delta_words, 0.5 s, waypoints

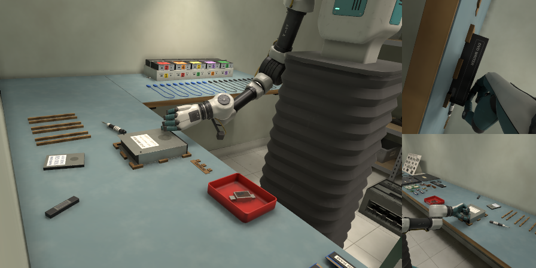R -98 378 915, -88 36 30, -34 -5 -94, 0, tips 18 38 106, 19 52 108, 7 43 69, -10 40 60, -21 38 54. Base. Camera 1226, 4 40 92, 100 -9 0

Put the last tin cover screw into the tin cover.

R down 1 tipnear 2 tipright 4t500502499i501498498m500500500r500500500l501500501 B500500500
